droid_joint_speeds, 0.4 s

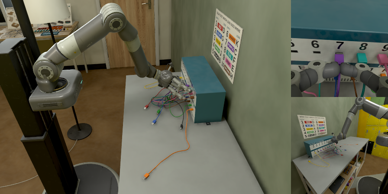R joints -4 54 23 110 50 -64 76, 756 183 156, 89 -4 -46, -3 -100 3, 0, tips 0 -11 158, 30 110 168, 0 9 161, -30 110 168. Torso joints 889. Base. Camera 509 -1015 893, 0 83 -55, 100 -4 -5

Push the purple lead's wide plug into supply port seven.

[0.00, 0.01, -0.01, -0.04, -0.01, 0.03, -0.02, 1.00, 0.000, 0.000, 0.000, 0.000, 0.000, 0.000, 0.000, 0.000, 0.000, 0.000, 0.000, 0.000, 0.000, 0.000, 0.000, 0.000]
